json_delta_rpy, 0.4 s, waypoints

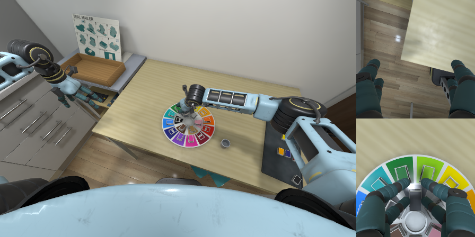R 534 -13 60, 39 16 -91, 37 -93 0, 17, tips 19 -17 131, 19 16 131, -19 17 131, -19 -17 131. L 439 444 195, 0 0 -100, 0 -100 0, 112, tips 19 66 131, 19 -66 131, -19 -66 131, -19 66 131. Base. Camera 122 5 611, 52 3 -85, 5 -100 0

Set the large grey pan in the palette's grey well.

{"right": {"position": {"x": -1.6, "y": 0.9, "z": -20.5}, "index": {"index_x": 0.0, "index_y": 0.3, "index_z": 0.1}, "middle": {"middle_x": 0.0, "middle_y": -7.0, "middle_z": -2.0}, "ring": {"ring_x": 0.0, "ring_y": 6.8, "ring_z": -2.4}}, "left": {"position": {"x": 0.0, "y": -0.1, "z": 0.1}}, "base": {"forward": 0.0, "left": -0.1, "turn_left": 0.0}}
